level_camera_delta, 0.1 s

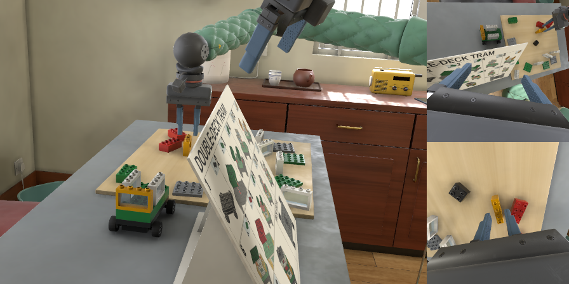R -48 368 1264, 0 100 0, -100 0 6, 29. L 87 92 750, -32 87 38, 54 -16 83, 110. Base. Camera 440, 2 30 95, 100 -5 0

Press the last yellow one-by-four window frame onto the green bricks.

R500499500500500500500 L500500500500500500500 B500500500
